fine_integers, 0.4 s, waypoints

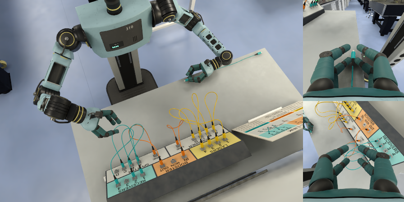R 523 -176 299, 35 61 -71, 86 -50 0, 20, tips 19 -18 131, 19 18 131, -19 18 131, -19 -18 131. L 321 291 34, -1 -95 -32, -100 1 0, 13, tips 19 15 131, 19 -15 131, -19 -12 130, -19 10 129. Base. Camera 794 -105 1075, -37 12 -92, 38 93 -3
52287,-17641,29866,-22511,-12926,-9258,2019,1857,-1835,13141,1857,1803,13106,-1857,1812,13074,-1857,-1776,13131,32067,29147,3421,14421,-14523,10291,1308,1857,1476,13082,1857,-1453,13107,-1857,-1191,13026,-1857,985,12928,0,0,0

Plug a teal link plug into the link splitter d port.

52230,-17652,29895,-22509,-12926,-9267,1999,1857,-1785,13138,1857,1752,13102,-1857,1820,13069,-1857,-1769,13137,36854,20079,14601,18137,-14530,8305,1323,1857,1471,13109,1857,-1471,13114,-2307,-718,12811,-1957,537,12779,-1,8,-1
